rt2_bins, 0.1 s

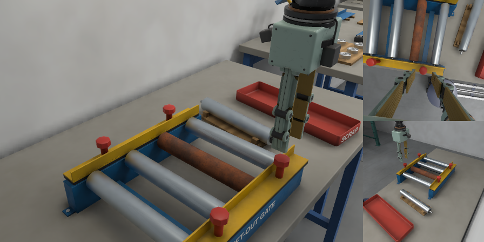R 486 395 210, 0 0 -100, 3 -100 0, 58. Base. Camera 224 1004 611, 59 -62 -51, -73 -69 -1

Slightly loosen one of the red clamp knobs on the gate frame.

0 129 128 115 128 128 128 175 128 128 128
